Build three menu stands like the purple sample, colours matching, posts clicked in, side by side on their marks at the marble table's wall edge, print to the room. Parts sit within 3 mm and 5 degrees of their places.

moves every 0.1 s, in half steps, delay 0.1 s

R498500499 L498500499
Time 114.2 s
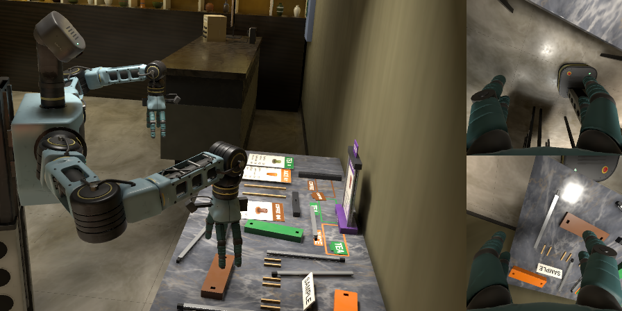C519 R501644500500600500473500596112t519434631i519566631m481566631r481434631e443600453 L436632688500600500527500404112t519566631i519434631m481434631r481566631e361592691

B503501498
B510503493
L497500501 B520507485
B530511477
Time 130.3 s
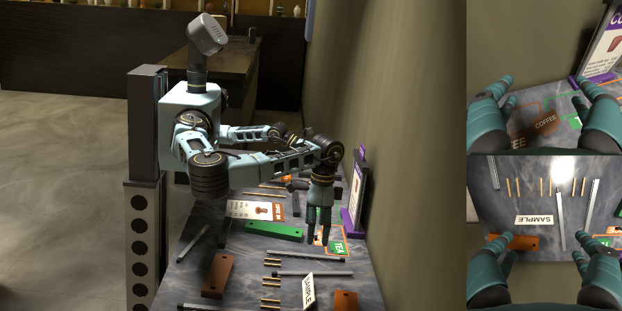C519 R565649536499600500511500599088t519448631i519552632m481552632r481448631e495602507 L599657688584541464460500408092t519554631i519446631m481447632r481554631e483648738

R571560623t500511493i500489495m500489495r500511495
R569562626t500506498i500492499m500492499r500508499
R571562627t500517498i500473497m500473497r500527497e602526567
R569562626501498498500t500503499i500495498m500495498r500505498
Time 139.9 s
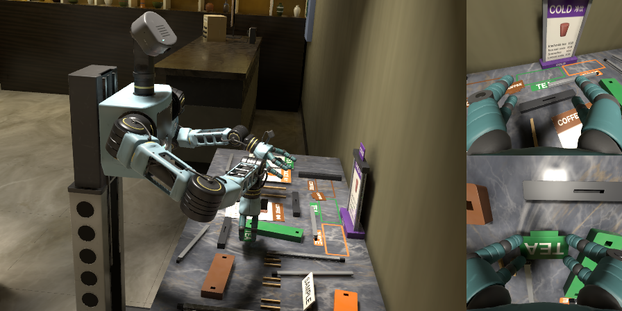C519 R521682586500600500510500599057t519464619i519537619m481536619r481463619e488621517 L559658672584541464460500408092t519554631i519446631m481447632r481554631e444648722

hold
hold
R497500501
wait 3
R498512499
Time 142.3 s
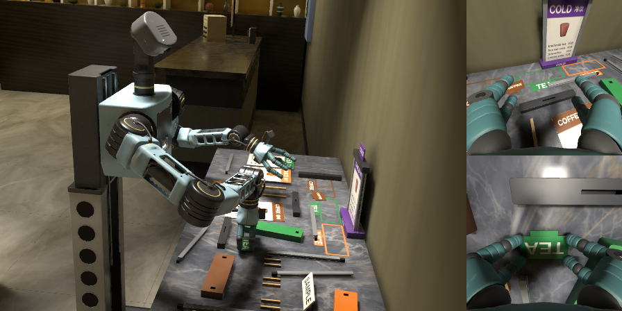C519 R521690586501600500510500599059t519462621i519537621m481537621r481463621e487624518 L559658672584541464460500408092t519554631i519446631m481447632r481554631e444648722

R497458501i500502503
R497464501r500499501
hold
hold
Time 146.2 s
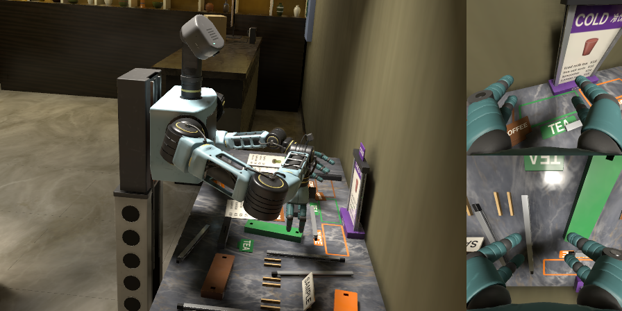C519 R557669582501600500510500599064t519460624i519540624m481540624r481460624e525616512 L595657668584541464460500408092t519554631i519446631m481447632r481554631e480648718

Rt500482508i500520507m500518508r500482508
Rt500480505i500521505m500518506r500482506
Rt500488502i500515502m500516502r500484502
Rt500492500i500508500
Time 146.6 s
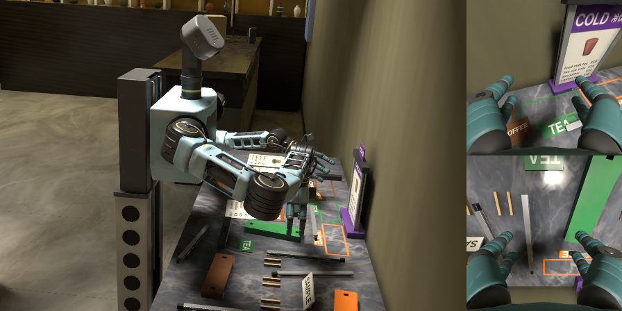C519 R557669582501600500510500599106t519439631i519561631m481559631r481441631e525616512 L595658668584541464460500408092t519554631i519446631m481447632r481554631e480648718

hold
hold
R502496488500514500500t500506500i500494500m500493500r500507500
R506494473500530500500t500512500i500488500m500487500r500513500
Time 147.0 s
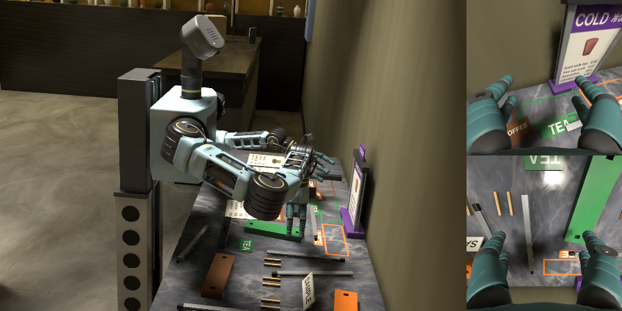C519 R557669582501600500510500599112t519434631i519566631m481566631r481434631e525616512 L596658668584541464460500408092t519554631i519446631m481447632r481554631e480648718

R514490446500550500500i500488500
R522490420499562502500t500510500i500489500m500489500r500511500
R531488391499572502500t500511500i500489500m500489500r500511500
R536490371499576502500t500511500i500489500m500489500r500510500
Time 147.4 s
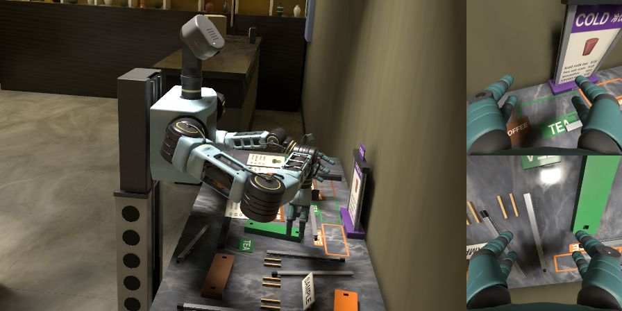C519 R559668574500600500535500594089t519448632i519552631m481552631r481448631e520615506 L595658668584541463460500408092t519554631i519446631m481447632r481554631e480648718

R539492357500576500500t500502500i500495501m500495501r500505501
R540494351498574499500t500502500i500497500m500497500r500503500
R541494346498570499500t500502500i500496500m500496500r500504500
R539496345498570499500t500508500i500490500m500490500r500510500e447480459
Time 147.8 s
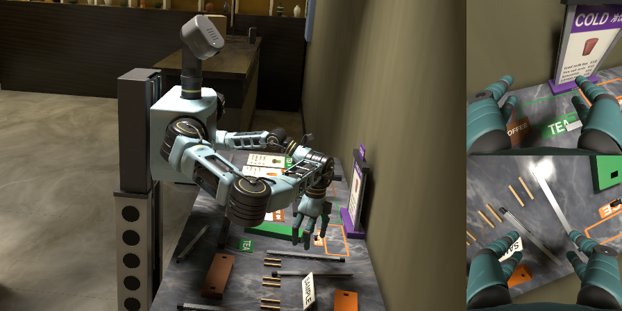C519 R566667552499600500569500572075t519454632i519545632m481545632r481455632e510613497 L595658668584541463460500408092t519554631i519446631m481447632r481554631e480648718

R539496345498570499500t500500499i500499500m500499500r500501500e455478466
R537496344498572499500t500505499i500493499m500492499r500508499
R535496348498574499500t500498499i500503499m500504499r500496499
R534494354498574499500t500499500
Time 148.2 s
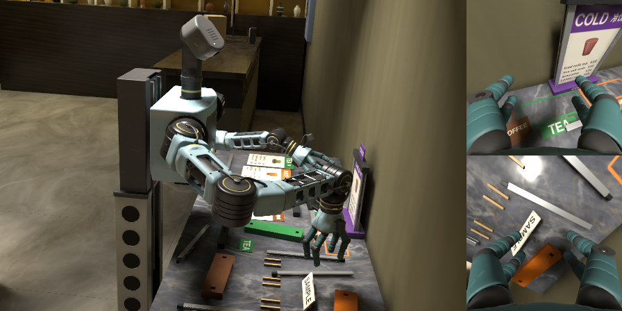C519 R572666528499600500591501541064t519459631i519539631m481538631r481462631e504610492 L595658667584541464460500408092t519554631i519446631m481447632r481554631e480649718

R530496365498576499500m500505500r500495500
R525498381498574499500
R520500408499566497500
R514500434499554497500
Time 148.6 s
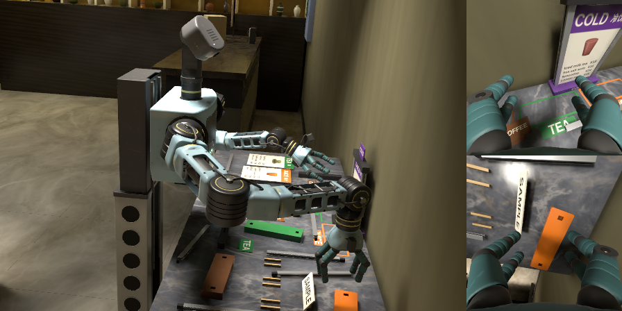C519 R577666507499600501600501501069t519457631i519542631m481543631r481457631e502609491 L595657667584541464460500408092t519554631i519446631m481447632r481554631e480649718

R508500461498540499500
R504500477498528499500
R501500489498516499500
R500500496498510499500
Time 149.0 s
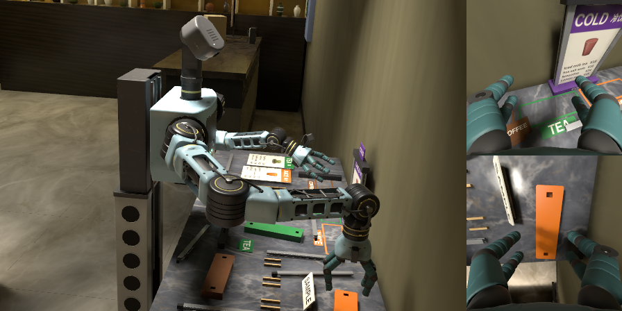C519 R578666500500600501598500479069t519457631i519542631m481543631r481457631e502610491 L595657667584541464460500408092t519554631i519446631m481447632r481554631e480649718

hold
R498498499
hold
hold
